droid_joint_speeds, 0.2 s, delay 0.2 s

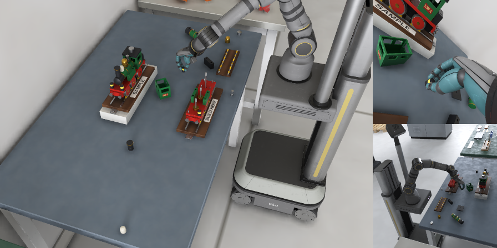R joints -12 20 24 103 -54 49 89, 495 193 79, 0 0 -100, 93 -36 0, 6, tips 13 31 105, 20 50 105, 6 50 105. Torso joints 465. Base. Camera 117 1343 1061, 21 -64 -74, -95 -30 -1

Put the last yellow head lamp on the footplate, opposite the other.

[-0.55, 0.35, 0.07, -0.69, 0.00, 0.71, 0.26, 1.00, 0.001, 0.011, -0.009, -0.002, -0.007, -0.005, -0.004, -0.006, -0.005, 0.000, 0.000, 0.000, 0.00]
